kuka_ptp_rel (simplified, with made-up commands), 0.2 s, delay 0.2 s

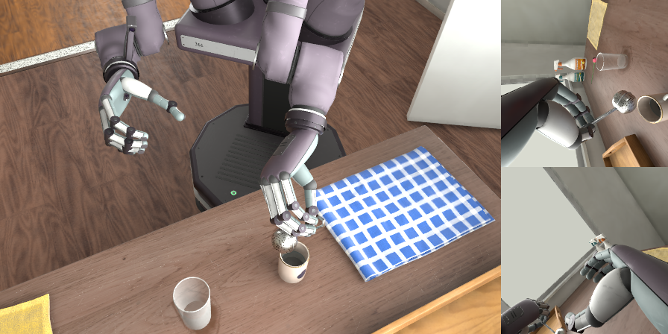R joints -7 32 -2 132 -31 -65 68, 622 -17 270, 32 94 -14, 94 -29 19, 71, tips 14 -1 140, 21 84 141, 4 85 140, -12 85 136, -27 88 120. L joints -41 36 -41 113 19 -20 -71, 687 259 199, 51 56 -66, -76 65 -3, 0, tips 16 -35 139, 20 -48 140, 4 -47 140, -12 -46 135, -27 -44 120. Torso joints 480. Camera 1062 298 807, -59 -21 -78, -33 94 0

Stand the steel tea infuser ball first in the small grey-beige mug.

R: GRIP(71.3)
L: PTP_REL {A1 -1.58, A2 1.89, A3 -1.63, A4 0.19, A5 0.67, A6 -0.41, A7 -1.33}
